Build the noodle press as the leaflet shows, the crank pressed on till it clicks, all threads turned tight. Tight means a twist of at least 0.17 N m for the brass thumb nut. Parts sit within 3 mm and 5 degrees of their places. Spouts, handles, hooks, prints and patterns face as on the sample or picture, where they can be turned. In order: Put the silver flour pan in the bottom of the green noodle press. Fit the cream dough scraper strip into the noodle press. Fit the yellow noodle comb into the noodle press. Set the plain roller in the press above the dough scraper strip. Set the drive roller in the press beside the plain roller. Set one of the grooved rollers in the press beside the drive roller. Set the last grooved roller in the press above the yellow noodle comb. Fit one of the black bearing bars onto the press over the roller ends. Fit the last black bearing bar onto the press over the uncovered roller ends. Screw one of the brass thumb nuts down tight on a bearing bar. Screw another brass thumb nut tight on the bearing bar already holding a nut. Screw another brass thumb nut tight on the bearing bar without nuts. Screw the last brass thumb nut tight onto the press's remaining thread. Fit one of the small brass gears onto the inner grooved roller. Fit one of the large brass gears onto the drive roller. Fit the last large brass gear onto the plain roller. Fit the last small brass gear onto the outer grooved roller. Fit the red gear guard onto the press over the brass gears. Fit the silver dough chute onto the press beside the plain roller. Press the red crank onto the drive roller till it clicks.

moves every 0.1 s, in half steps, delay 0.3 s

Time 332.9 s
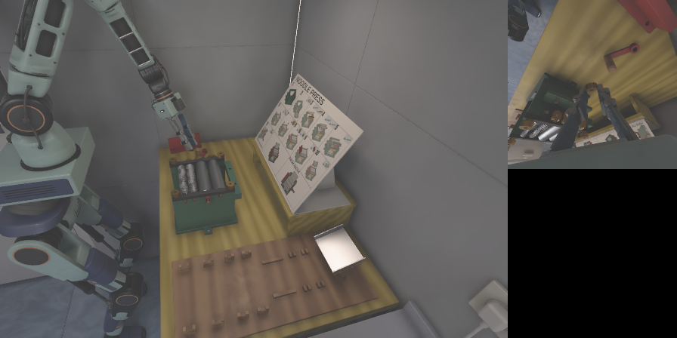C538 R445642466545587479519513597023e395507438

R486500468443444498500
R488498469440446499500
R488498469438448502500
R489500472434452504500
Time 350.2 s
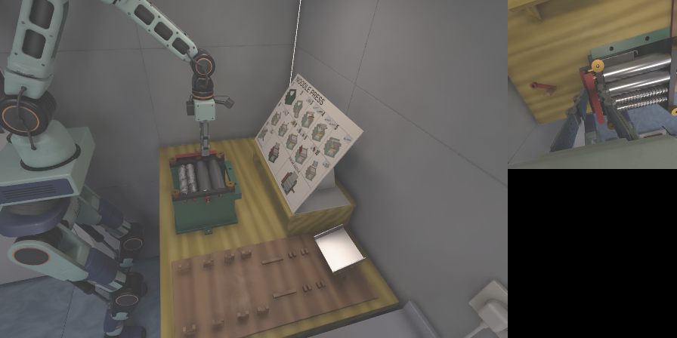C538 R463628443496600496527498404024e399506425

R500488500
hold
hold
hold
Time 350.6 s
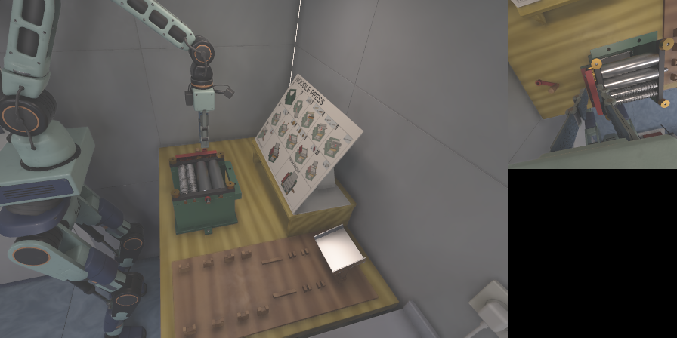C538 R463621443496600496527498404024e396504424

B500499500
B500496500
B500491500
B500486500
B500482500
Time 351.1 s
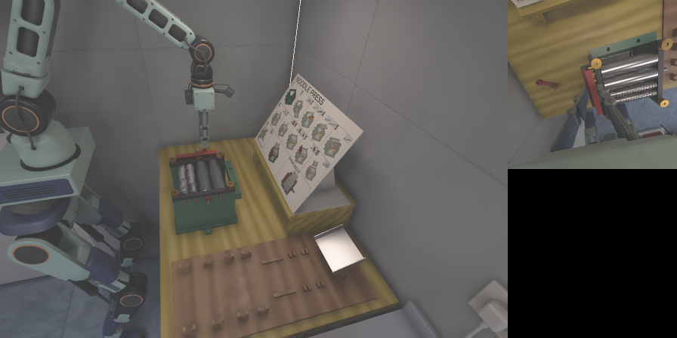C538 R464621443496600496527498404024e396504423

B500478500
B500475499
B500471499
B500469500
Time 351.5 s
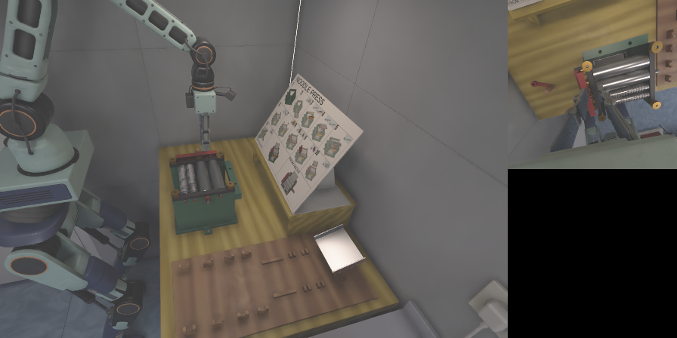C538 R466621435496600496527497404024e399504416

B500467500
B500465500
B500463499
B500462499
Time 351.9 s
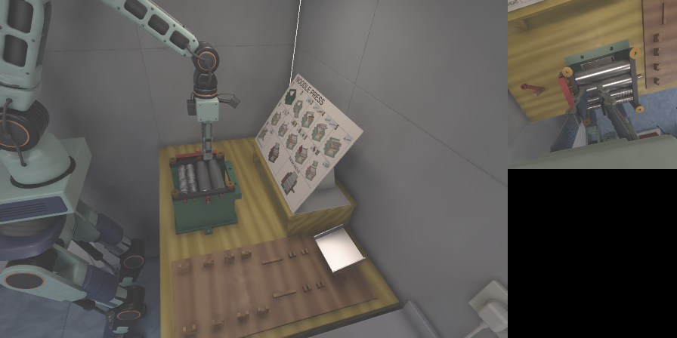C538 R469621422496600496527498404024e402504403

B500463500
B500464500
B500464500
B500466499
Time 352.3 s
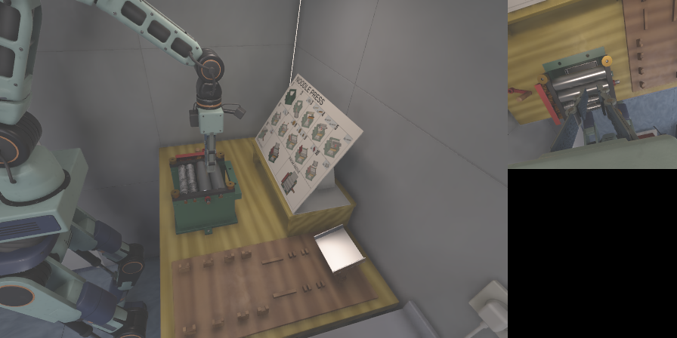C538 R474621406496600496527498404024e407504387

B500468499
B500471500
B500473500
B500477500
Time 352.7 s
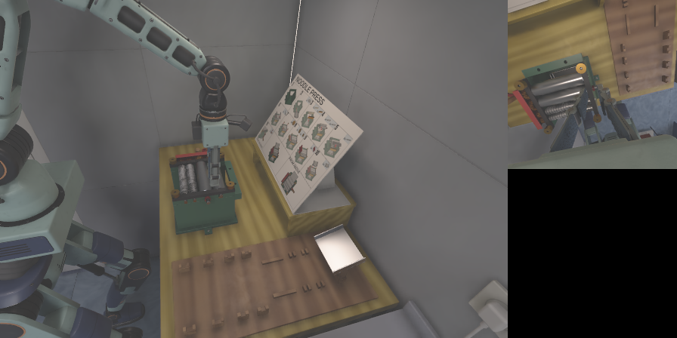C538 R478621392496600496527498404024e411504373

B500481500
B500486500
B500490499
B500495500
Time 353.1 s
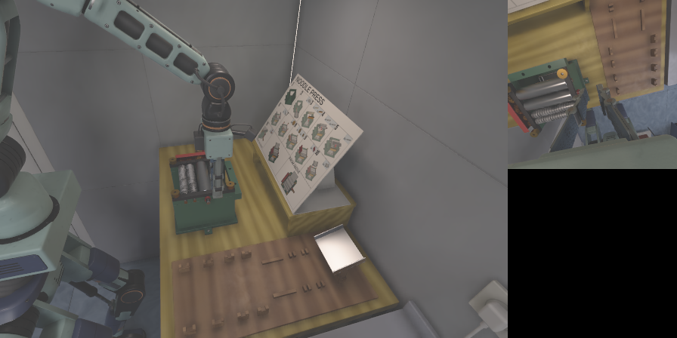C538 R481621382496600497527498404024e414504363

hold
hold
hold
hold
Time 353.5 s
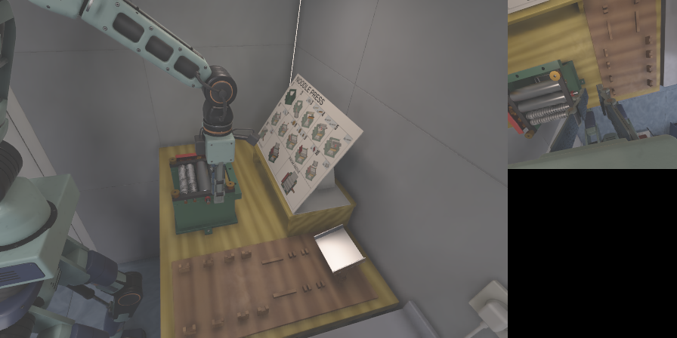C538 R482621379496600497527498404024e415504360

R511500497501500498500
R525500494502500497540
R548500487501500494540
R569500483503500490540
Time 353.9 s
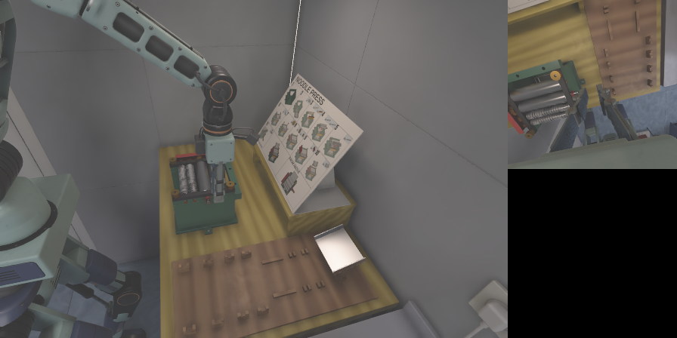C538 R483621379496600497527498404024e415504360

R587502480504500489540
R593502477504500486540
R599500475504500486540
R599500475505500484540
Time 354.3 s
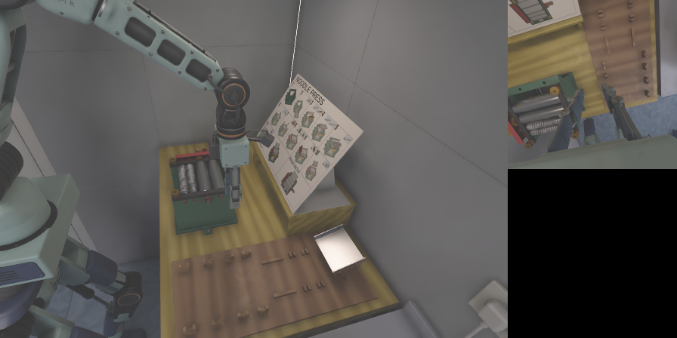C538 R497621376502600499527498404057e421508360

R599506475505500484540
R596512476505498484534
R596520476505498484500
R592528479504500486500
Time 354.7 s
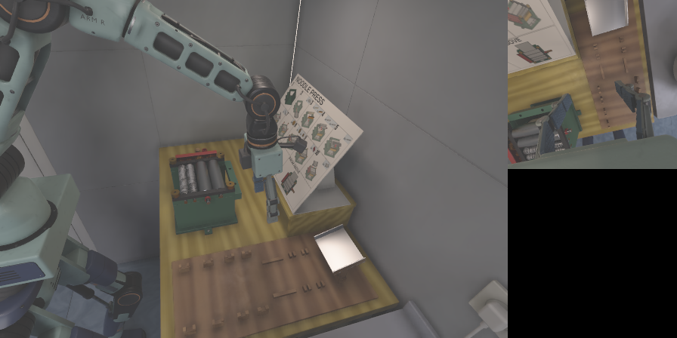C538 R518622371512599502527499404114e432514357

R590538479504500486500
R587548480504500486500
R581556481506500487500
R575560484506500487500
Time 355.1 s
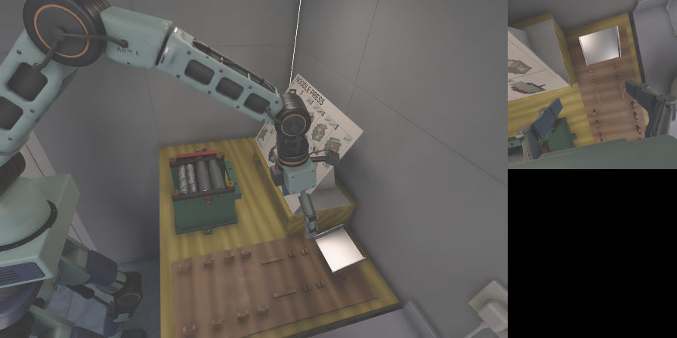C538 R538628366522597505527499404134e443525354

R562558486503500488500
R548552489502500489500
R531538495
R518524497
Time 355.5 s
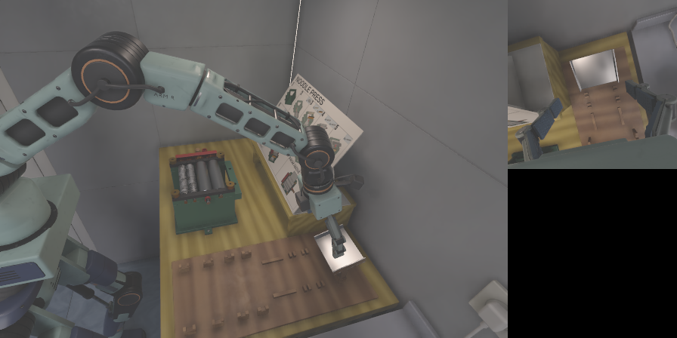C538 R555640362529595508528500404134e454539351

R510510499
R503504499501500498500
hold
hold
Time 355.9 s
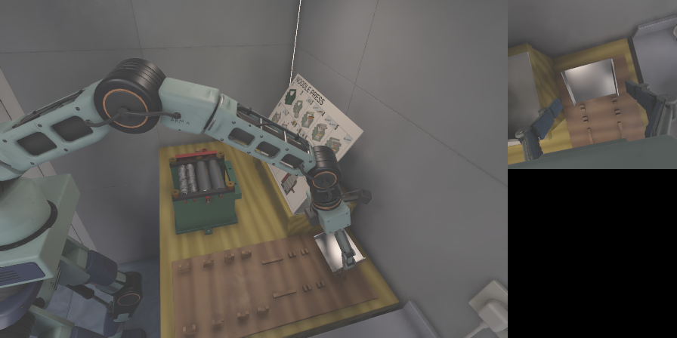C538 R559646361531595509528499404134e457545350

hold
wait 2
R503510502
R508522502
R510530503
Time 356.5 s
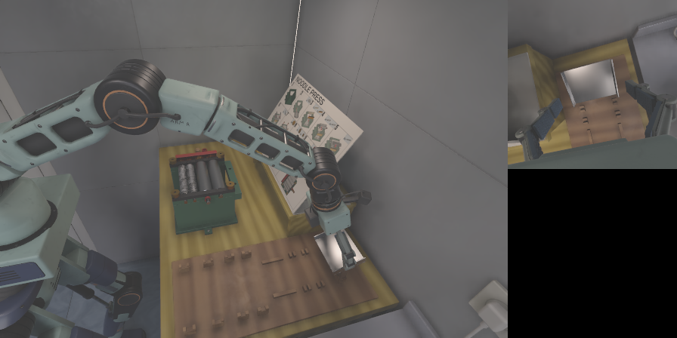C538 R560646361532594509528500404134e457545350

R510528503
R510526503
R508520502
R503512502
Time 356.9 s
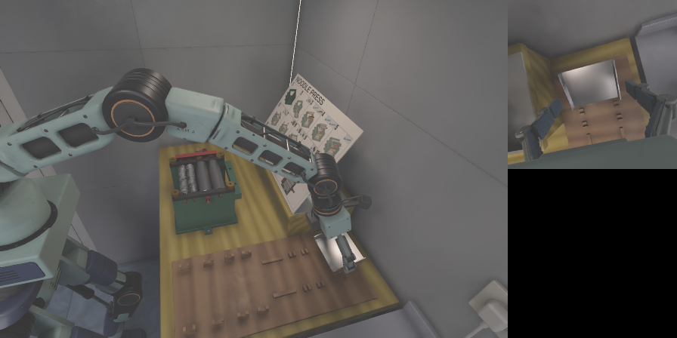C538 R561652361532594509528500404134e459550350

hold
R500500500
R500500500500500500469
hold
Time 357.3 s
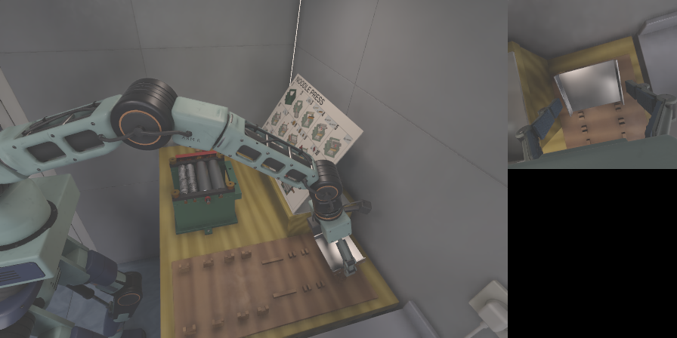C538 R562654362532594509528500404134e460553351

hold
hold
hold
hold
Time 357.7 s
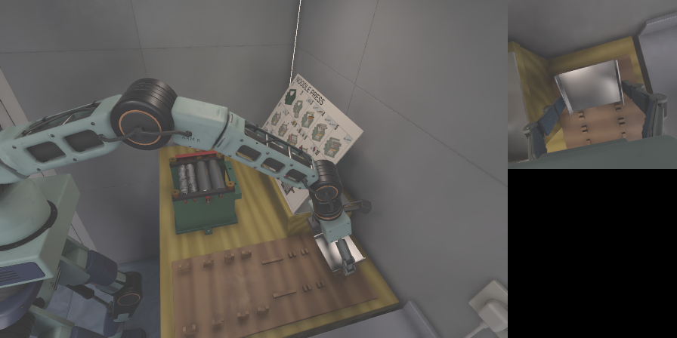C538 R563654362532594509528500404116e460553351

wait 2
R500488500
R500474500
R500454500
R500442500
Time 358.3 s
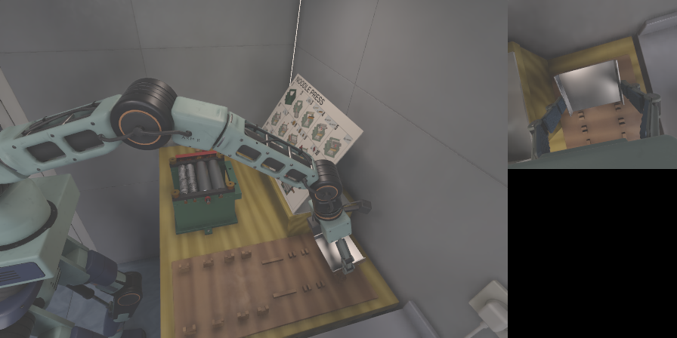C538 R562654362532594509528500404115e460552351

R496434502
R495426504
R491412507
R490398508
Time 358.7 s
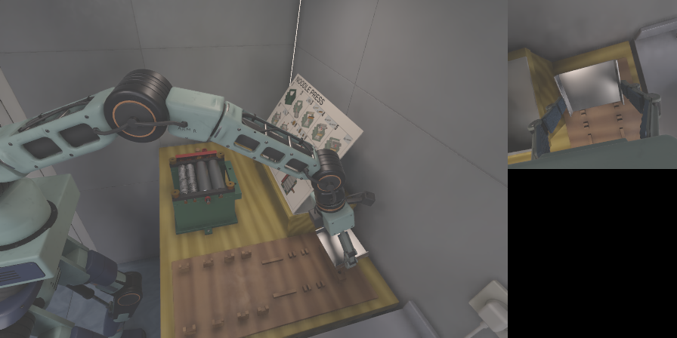C538 R562645362532594509528500404115e458546351

R486392512
R478394517
R467402527
R455412536
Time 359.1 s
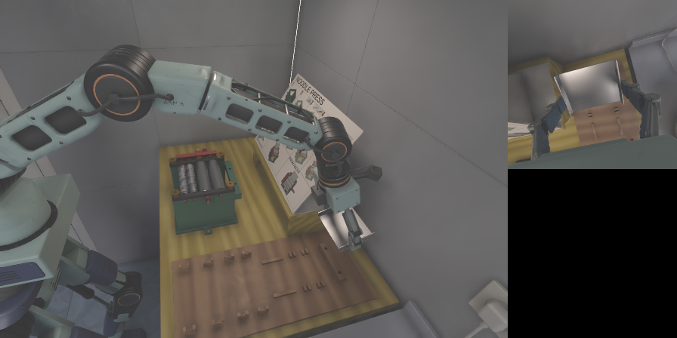C538 R560625363532594509528500404115e452536352

R441426548
R429442555
R424460560500500500500
R426478561
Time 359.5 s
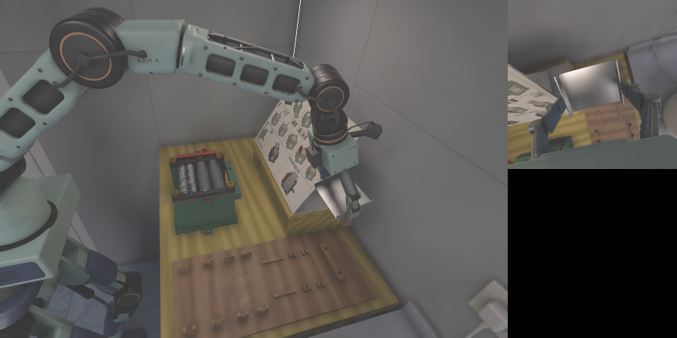C538 R552604370533594509528500404115e442523355

R432490555
R440496550
R433500553
R422502563
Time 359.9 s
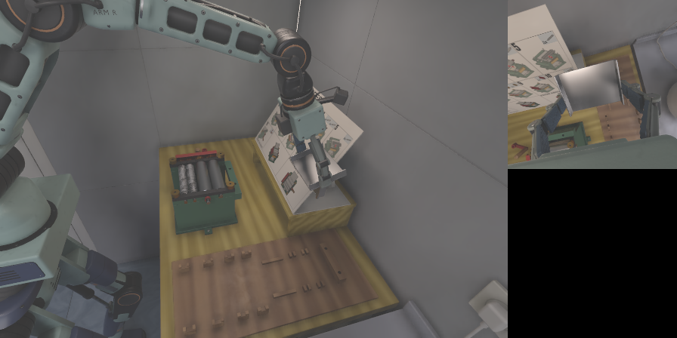C538 R536597383533594509527499404115e428512360

R417506569
R415512568
R418522567
R419530565
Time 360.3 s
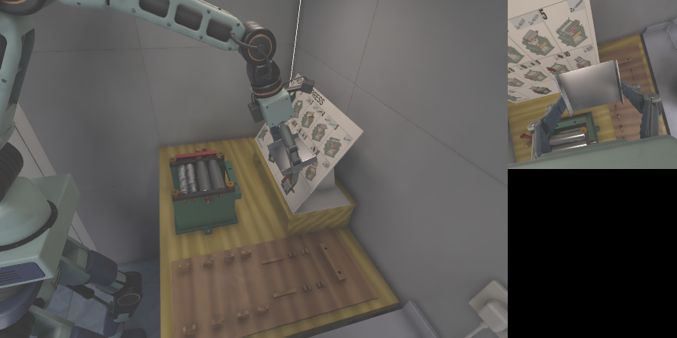C538 R521597395533594509527499404115e417506363

R422542563
R427550559
R434560551
R445564544
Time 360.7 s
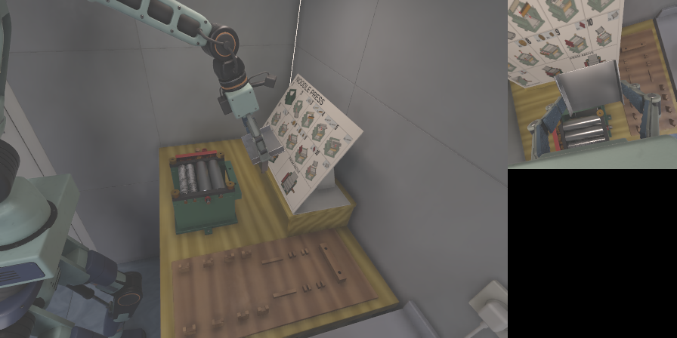C538 R503603409533594509527499404115e408502367

R460558532
R476546521
R488536509
R493528503
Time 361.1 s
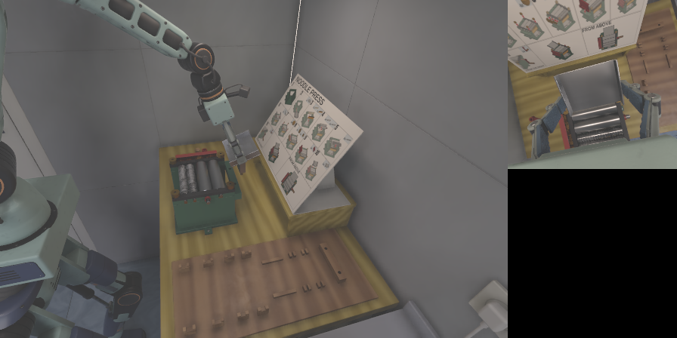C538 R490617420533594509527499404115e407503372

R497514501500502500500
hold
R500498500500500500500
hold
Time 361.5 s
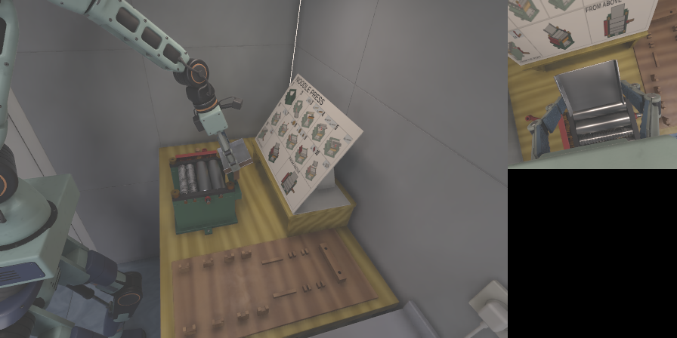C538 R487624422533594509527500404115e409505375

hold
hold
hold
R500502500
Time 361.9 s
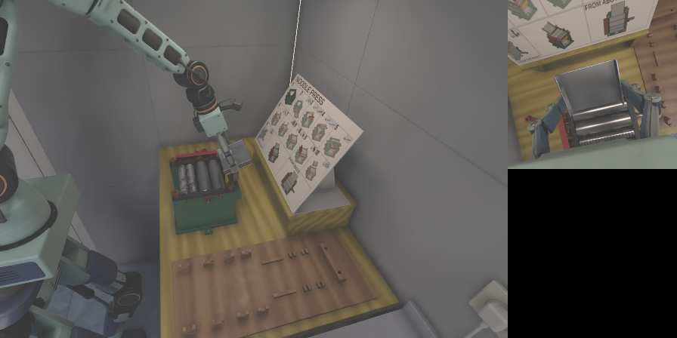C538 R488624422533594509527500404115e409505375

R498504499
R498508499
R498508499
R500506500
R500504500
hold
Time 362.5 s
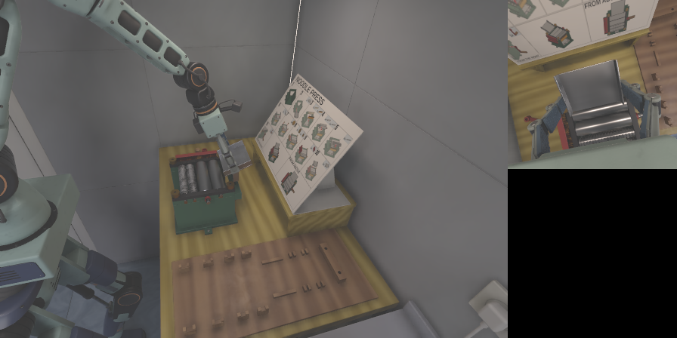C538 R487626422533594509527500404115e409505376

hold
hold
R500506500
R500512500
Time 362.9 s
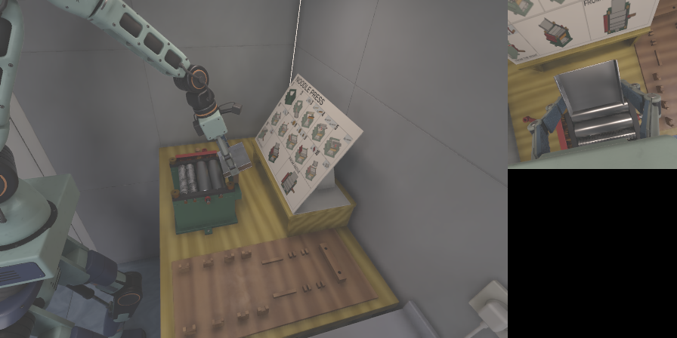C538 R487627422533594509527500404115e410506376

R500516500
R500514500
R500508500
R500502500
hold
